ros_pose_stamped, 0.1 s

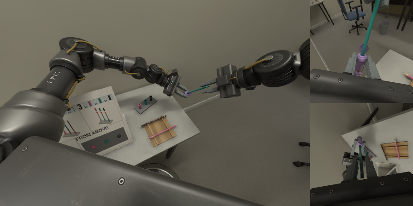R 500 -109 231, 29 60 -74, -80 -28 -54, 20. L 547 -51 135, 0 -89 -46, -92 18 -35, 23. Base. Head 14 52. Camera 123 18 549, 60 15 -78, 25 -97 0
right_pose: {position: {x: 0.4999, y: -0.1095, z: 0.2313}, orientation: {x: -0.798, y: 0.484, z: 0.034, w: 0.357}}
right_gripper: {position: 0.0196}
left_pose: {position: {x: 0.5475, y: -0.0510, z: 0.1352}, orientation: {x: 0.470, y: -0.713, z: 0.436, w: 0.284}}
left_gripper: {position: 0.0234}
base: {forward: 0.0000, left: 0.0000, turn_left: 0.000}
head: {pan: 0.250, tilt: 0.901}

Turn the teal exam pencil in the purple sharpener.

right_pose: {position: {x: 0.4962, y: -0.1051, z: 0.2360}, orientation: {x: -0.799, y: 0.515, z: -0.048, w: 0.305}}
left_pose: {position: {x: 0.5475, y: -0.0505, z: 0.1353}, orientation: {x: 0.470, y: -0.713, z: 0.436, w: 0.284}}
left_gripper: {position: 0.0000}
base: {forward: 0.0002, left: 0.0000, turn_left: 0.000}
